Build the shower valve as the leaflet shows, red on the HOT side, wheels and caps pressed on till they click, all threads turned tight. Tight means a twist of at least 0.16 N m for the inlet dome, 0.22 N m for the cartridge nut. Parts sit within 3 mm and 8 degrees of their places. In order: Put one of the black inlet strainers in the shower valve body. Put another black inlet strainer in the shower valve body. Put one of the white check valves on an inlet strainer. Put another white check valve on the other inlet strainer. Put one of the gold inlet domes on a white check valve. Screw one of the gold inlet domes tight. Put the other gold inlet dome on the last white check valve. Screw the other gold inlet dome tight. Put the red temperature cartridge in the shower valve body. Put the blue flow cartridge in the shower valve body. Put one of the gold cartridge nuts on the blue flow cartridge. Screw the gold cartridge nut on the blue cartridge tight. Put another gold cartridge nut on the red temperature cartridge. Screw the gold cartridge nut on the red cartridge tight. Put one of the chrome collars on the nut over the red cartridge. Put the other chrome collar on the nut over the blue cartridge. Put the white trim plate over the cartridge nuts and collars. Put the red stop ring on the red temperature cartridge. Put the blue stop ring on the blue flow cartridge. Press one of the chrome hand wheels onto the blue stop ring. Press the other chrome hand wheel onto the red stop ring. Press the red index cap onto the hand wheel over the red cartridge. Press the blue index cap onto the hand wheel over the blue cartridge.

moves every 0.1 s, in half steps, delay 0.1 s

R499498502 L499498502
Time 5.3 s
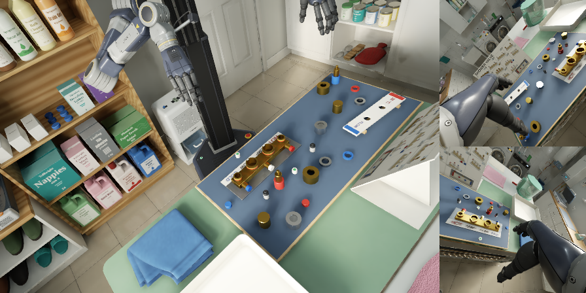C545 R452618431500600500539500408096t515488623i521606624m504606625r487607622l472604602e373605457 L554609475500600500461500592096t515512623i521394624m504394625r487393622l472396602e564606557

B502498502
B509492507
R497500500 L497500500 B518485514
B527478520
B534472526
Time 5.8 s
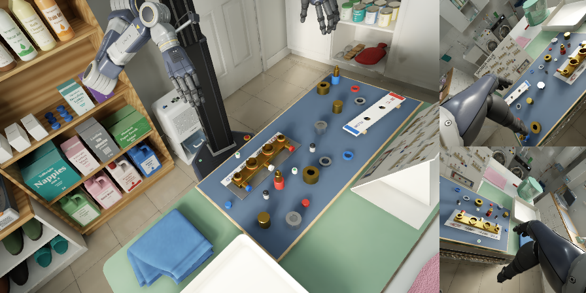C545 R454618426500600500541500409096t515488623i521606624m504606625r487607622l472604602e373605451 L554609473500600500459500591096t515512623i521394624m504394625r487393622l472396602e562606555

B541466531
B546463535
B549461537
B550460538
B550459538
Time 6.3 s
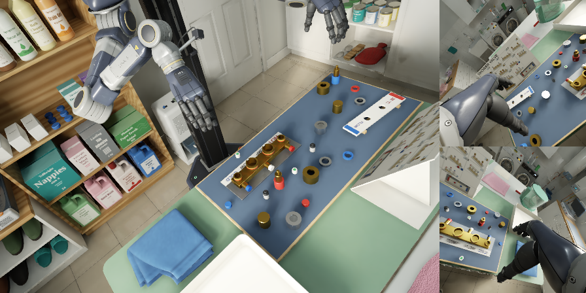C545 R463618397500600500552500415096t515488623i521606624m504606625r487607622l472604602e379605415 L556609457500600500447500585096t515512623i521394624m504394625r487393622l472396602e555606541

B548461537
B545464535
B540468531
B533472525
B525478519
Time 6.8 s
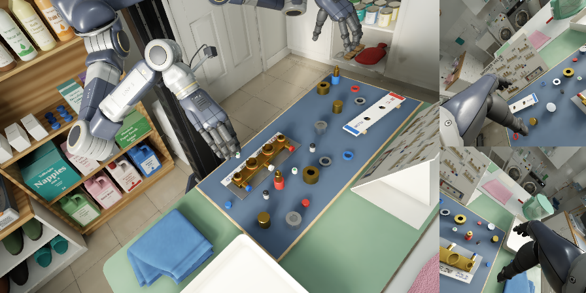C545 R476619371500600501563500423096t515488623i521606624m504606625r487607622l472604602e391605377 L561609442500600501437499577096t515512623i521394624m504394625r487393622l472396602e548606525

B517486513
B508493507
hold
hold
hold
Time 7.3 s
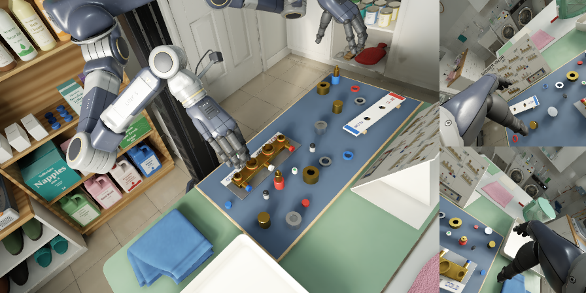C545 R480618365500600500566500425096t515488623i521606624m504606625r487607622l472604602e396605364 L562609439500600500434500575096t515512623i521394624m504394625r487393622l472396602e546607520

hold
hold
hold
hold
hold
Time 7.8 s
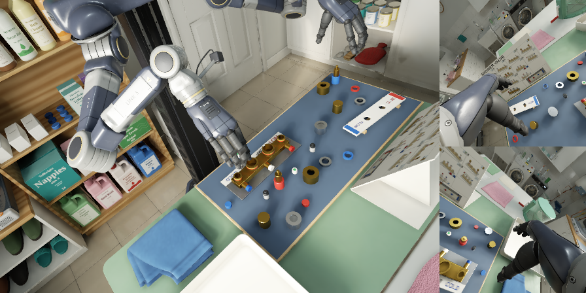C545 R480619365500600500566500425096t515488623i521606624m504606625r487607622l472604602e396605365 L562609439500600500434500575096t515512623i521394624m504394625r487393622l472396602e546606520

hold
hold
hold
Li501500500r500513502l500503502
Li502500500m501500500r500546492l502524507
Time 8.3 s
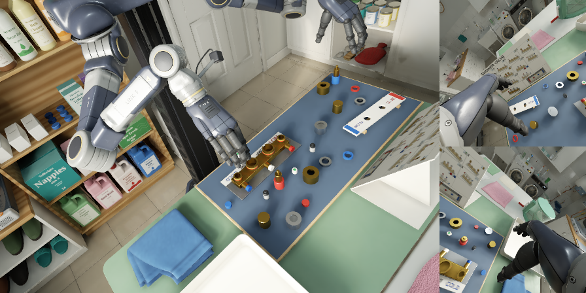C545 R480618365500600500566500425096t515488623i521606624m504606625r487607622l472604602e396605365 L562609439500600500434500575096t515512623i521394624m504394625r487393622l472396602e546606520

Li502500500m502500500r502561468l506556494
Lr503549450l507561465
Lr502521455l504538454
Lr501504476l501509465
Ll500500488
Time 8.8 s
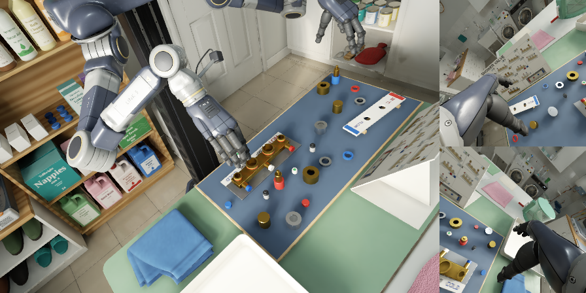C545 R480618365500600500566500425096t515488623i521606624m504606625r487607622l472604602e396605365 L562609439500600500434500575096t515512623i523394624m506394625r490460571l478463569e546606520

Lt500499501i501503501m500502500r500500497l501499495
L492512496t500490501i501513501m500510500
L487532487t500489501i500515501m500512500
L478556474t500485501i500512500m500512500
L470578465t500487500i500510500m500512500
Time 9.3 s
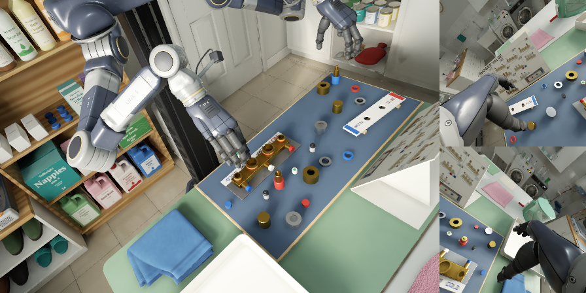C545 R480618365500600500566500425096t515488623i521606624m504606625r487607622l472604602e396605365 L561614437500600500434500575081t515502624i524408626m506404625r490460566l479461560e545609520

L463592459499498498500t500487500i500511500m500512500e471550488
L464594457t500487500i500511500m500512500
L465594458t500488500i500511500m500512500
L465596458t500490500i500512500m500512500
L463596459500498500500t500491500i500506500m500511500e467540483
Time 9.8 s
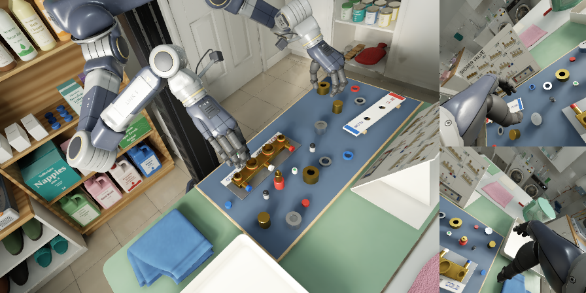C545 R480618365500600500566500425096t515488623i521606624m504606625r487607622l472604602e396605365 L552640425500600500434500575043t515482624i524425626m506423625r490460566l479461560e537622516

L463596459t500498500i500505500m500505500e469534482
L465596458t500497500m500504500e466534482
L467594462t500500499m500501500e467532479
L474580472t500490498i499506498m500505498r500499498l500499498e473526484
L484560484t499500500i500501500m501501500r500499500l500500499e480518492
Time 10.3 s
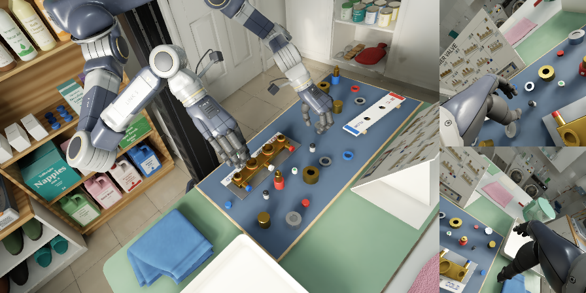C545 R480618365500600500566500425096t515488623i521606624m504606625r487607622l472604602e396605365 L543666414500600501433499574030t515476624i524432626m506432625r490460566l479461560e527632511

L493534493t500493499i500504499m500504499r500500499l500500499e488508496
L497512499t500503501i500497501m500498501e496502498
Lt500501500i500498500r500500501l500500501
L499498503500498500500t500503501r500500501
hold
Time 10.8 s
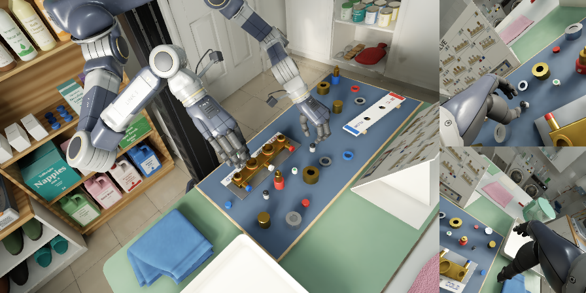C545 R480618365500600500566500425096t515488623i521606624m504606625r487607622l472604602e396605365 L541672412500600500433500574026t515474624i523433625m506432625r490460566l478461559e524635510

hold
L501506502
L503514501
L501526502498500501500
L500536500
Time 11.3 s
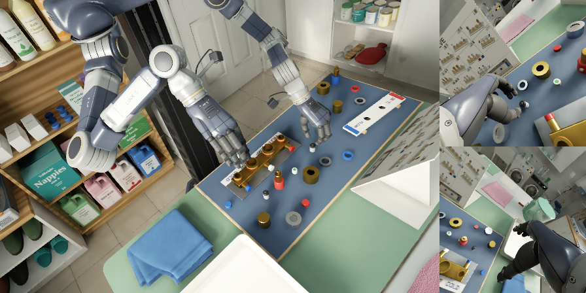C545 R480618365500600500566500425096t515488623i521606624m504606625r487607622l472604602e396605365 L542675412500600500432500574027t515475624i524432625m506432625r490460566l478461560e524635510

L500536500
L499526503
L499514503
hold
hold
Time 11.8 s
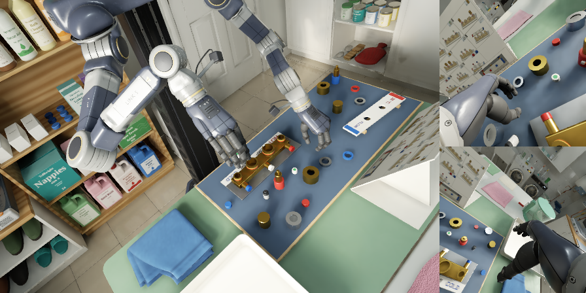C545 R480618365500600500566500425096t515488623i521606624m504606625r487607622l472604602e396605365 L542682412500600500432500574027t515475624i524432625m506432625r490460566l478461560e521637511

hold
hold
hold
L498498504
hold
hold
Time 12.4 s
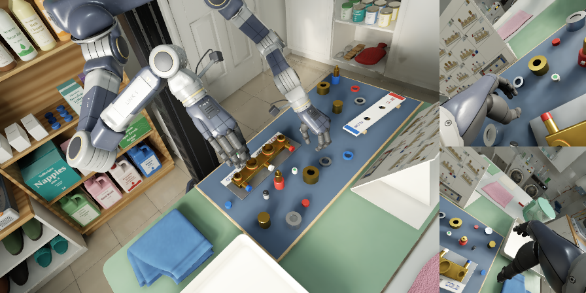C545 R480618365500600500566500425096t515488623i521606624m504606625r487607622l472604602e396605365 L542682412500600500432500574027t515475624i524432625m506432625r490460566l478461560e521637511

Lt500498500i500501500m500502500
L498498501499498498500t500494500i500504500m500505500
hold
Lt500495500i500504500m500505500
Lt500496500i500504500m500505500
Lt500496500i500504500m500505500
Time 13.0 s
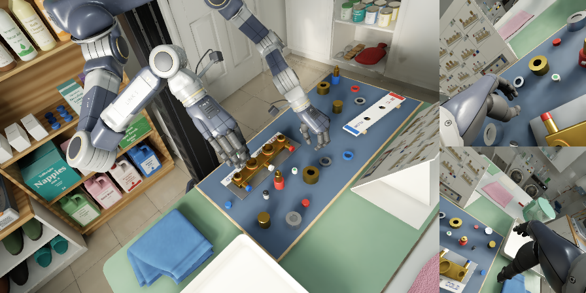C545 R480618365500600500566500425096t515488623i521606624m504606625r487607622l472604602e396605365 L542682412500600499432501573017t515469624i524436625m506437625r490460566l478461560e520638511

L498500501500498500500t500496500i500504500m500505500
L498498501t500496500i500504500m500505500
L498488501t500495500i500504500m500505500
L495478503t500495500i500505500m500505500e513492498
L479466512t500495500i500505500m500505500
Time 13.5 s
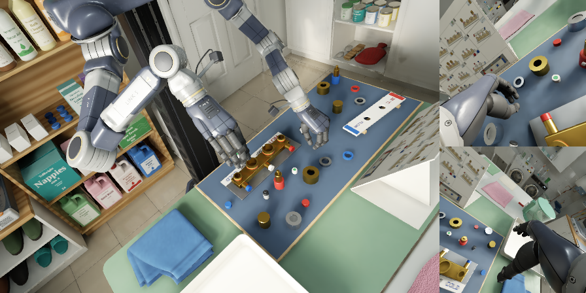C545 R480618365500600500566500425096t515488623i521606624m504606625r487607622l472604602e396605365 L542681412500600499431501572004t515463625i524442625m506445626r490460566l478461560e520638511

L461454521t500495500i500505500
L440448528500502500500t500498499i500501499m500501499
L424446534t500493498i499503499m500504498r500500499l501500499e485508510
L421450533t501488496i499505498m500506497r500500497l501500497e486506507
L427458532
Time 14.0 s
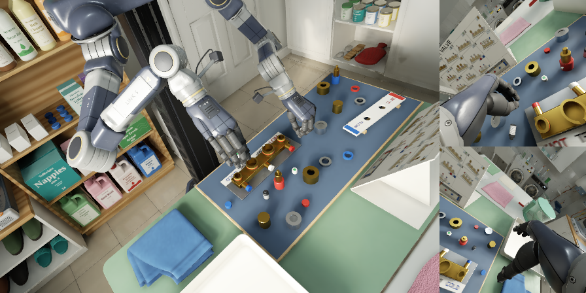C545 R480618365500600500566500425096t515488623i521606624m504606625r487607622l472604602e396605365 L529669418501600499432501573000t515458624i524447625m506449625r490460566l478461560e518639514

L445478525503502501500t500496499i500501500m500502499r500500497l501500497
L465498516r500500497l501500497
L484504508l500499498
Li499502499r500499498
L498500504
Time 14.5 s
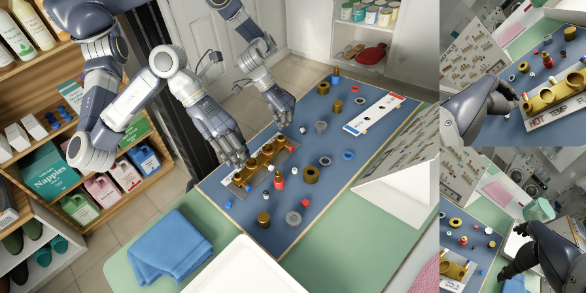C545 R480618365500600500566500425096t515488623i521606624m504606625r487607622l472604602e396605365 L517664423501600500432501573000t516457624i524447626m507449625r490460561l479461555e514640515

hold
hold
Lt500497498m499502499
Lt500503500i501494502m499502498
Lt499520503i501479504m498511484r500500501
Lt499533503i497462502m499513466r500500502l500500502
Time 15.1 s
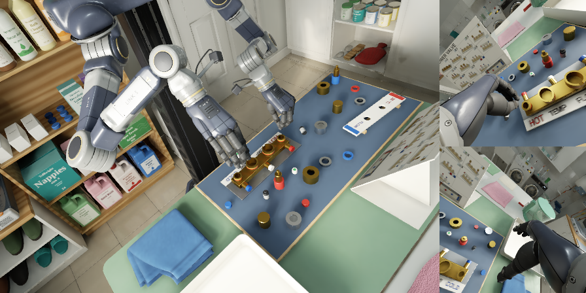C545 R480618365500600500566500425096t515488623i521606624m504606625r487607622l472604602e396605365 L517664423500600500432500574000t516458624i524446626m506450625r490459560l479460555e514640515

Lt499542500i493459498m500505457l500501503
Lt501535497i494470496m501496468r500500502l500501504
Lt500523496i494483496m501496486r500500502
Lt500512497m501498496r500500502
Lm501499498r500500502
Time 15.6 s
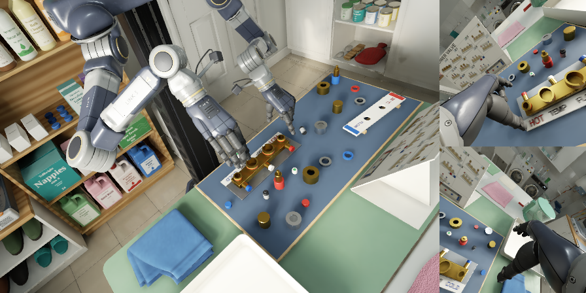C545 R480618365500600500566500425096t515488623i521606624m504606625r487607622l472604602e396605365 L517664423500600500432500574064t515507625i518398625m506458577r490459563l478461559e514640515

Lr500500502
Lt500497501i499507502
L501494504500514500500t500489501i500517502
L506488508500532500500t500489501i500516501
L517488518500552500500t500488500i500511500
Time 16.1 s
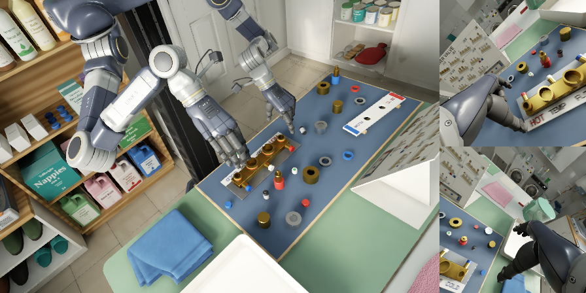C545 R480618365500600500566500425096t515488623i521606624m504606625r487607622l472604602e396605365 L517663423500600500438500579057t515504625i515407626m506457575r490459566l478461559e515639516

L523496528498570501500t500490500i500510500
L528502534498580501500t500488500i500512500
L528506534500582500500t500488500i500511500
L528506532498582494500t500490500i500510500
L528508532496582486500t500490500i500506500
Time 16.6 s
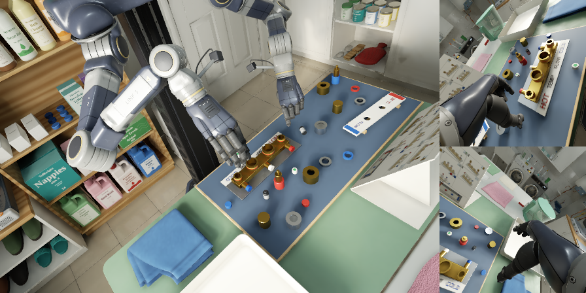C545 R480618365500600500566500425096t515488623i521606624m504606625r487607622l472604602e396605365 L524663431502600500502500600031t515487625i515424626m506457575r490459566l478461559e531620533

L527510533492582477500t500491500i500504500
L522512533483580468500t500498500i500506499m500500499
L519512533477574465500t500498500i500501500
L519512533472568468500t500498500
L518514531468564471500
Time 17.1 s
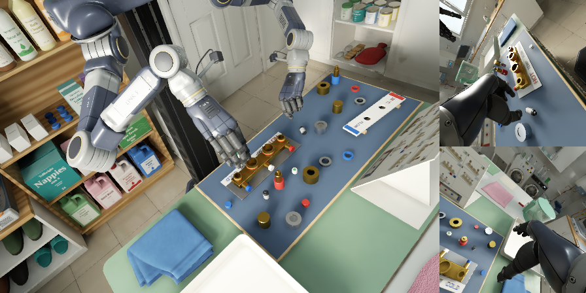C545 R480618365500600500566500425096t515488623i521606624m504606625r487607622l472604602e396605365 L531666439521595478569501573020t515479625i515431625m507457574r490459566l478461559e537605541

L519516528467562476500
L519518526465560480500e449556510
L516520521466554484500e450562497
L510520515468546488500
L506520508474532491500
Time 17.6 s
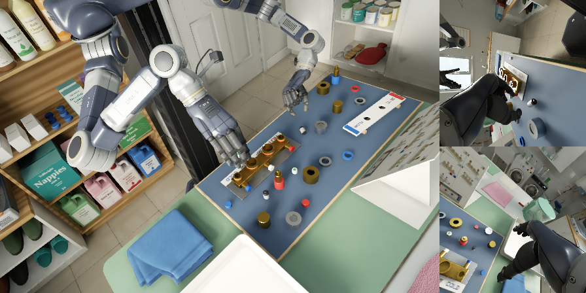C545 R480618365500600500566500425096t515488623i521606624m504606625r487607622l472604602e396605365 L536670444516578439596501526018t515477625i515430626m507457574r490459566l478461559e523617547

L501522504485514496500
L498522504494504499500
L498522501
L498518501
hold
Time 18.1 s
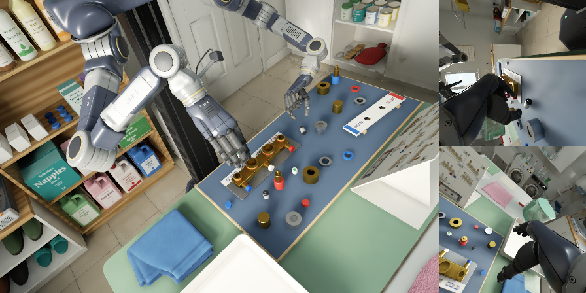C545 R480618365500600500566500425096t515488623i521606624m504606625r487607622l472604602e396604365 L537676444511571430599501516018t515477625i515430626m507457574r490459566l478461559e519622545

hold
hold
L500502493501502497500
L502508482
L503514472500502500500
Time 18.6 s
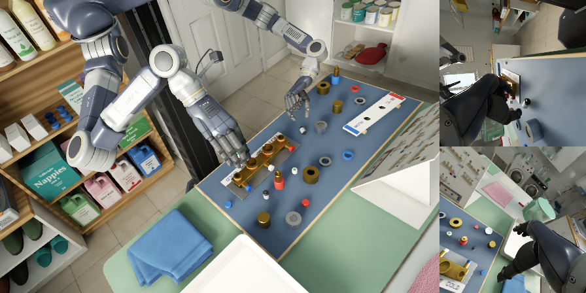C545 R480618365500600500566500425096t515488623i521606624m504606625r487607622l472604602e396605365 L537677443511571430599500515018t515477625i515430626m507457574r490459566l478461559e520623544

L502520467
L502528477
L501534490e505508482
L499530498
L498522501
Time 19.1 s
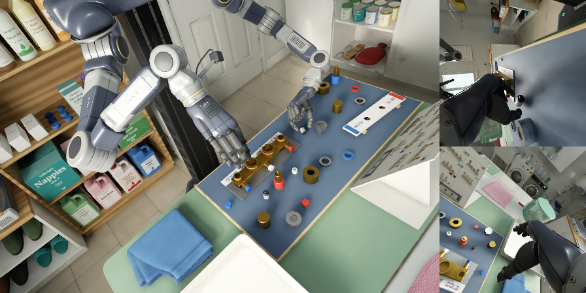C545 R480618365500600500566500425096t515488623i521606624m504606625r487607622l472604602e396604365 L538685437510571430599500515018t515477625i515430626m507457574r490459566l478461559e523625537

L497510502
L498502501
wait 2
Lt500495500i500505500
Lt500494500i500506500
Lt500494500i500506500
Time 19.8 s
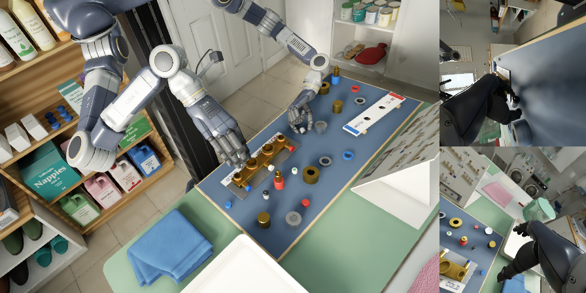C545 R480618365500600500566500425096t515488623i521606624m504606625r487607622l472604602e396604365 L538687437510571430599500515017t515476625i515431626m507457574r490459566l478461559e522626536

Lt500495500i500506500
Lt500495500i500507500
Lt500495500i501507500
Lt500499499i501503499
Lt500494498i501507498
